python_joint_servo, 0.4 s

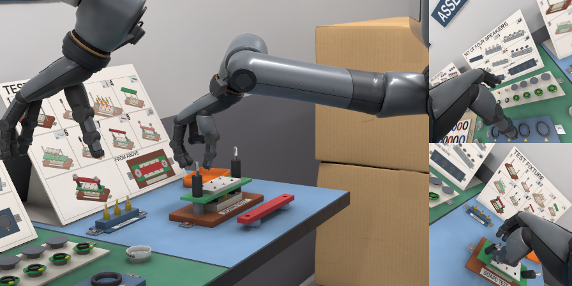R joints -10 26 -2 113 7 -68 31, 493 -384 119, 0 0 -100, 94 -34 0, 31, tips 17 23 123, 26 71 125, 6 70 124, -13 40 67. L joints 83 35 -84 82 -126 63 -104, 605 -30 217, 0 0 -100, -100 1 0, 96, tips 17 13 122, 29 -106 123, 6 -107 125, -18 -107 121. Torso joints 776. Camera 181 862 419, 21 -96 -20, -98 -21 -3
right.servo_j([-0.173, 0.448, -0.042, 1.979, 0.122, -1.195, 0.545])
right.gripper.move(0.031)
right.move_thumb(0.017, 0.023, 0.123)
right.move_index(0.026, 0.071, 0.125)
right.move_middle(0.006, 0.070, 0.124)
right.move_ring(-0.013, 0.040, 0.067)
left.servo_j([1.447, 0.614, -1.474, 1.436, -2.200, 1.105, -1.823])
left.gripper.move(0.096)
left.move_thumb(0.017, 0.013, 0.122)
left.move_index(0.029, -0.106, 0.123)
left.move_middle(0.006, -0.107, 0.125)
left.move_ring(-0.018, -0.107, 0.121)
torso.move(0.776)

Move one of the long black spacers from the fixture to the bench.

right.servo_j([-0.180, 0.440, -0.048, 1.949, 0.113, -1.158, 0.544])
right.move_index(0.025, 0.071, 0.125)
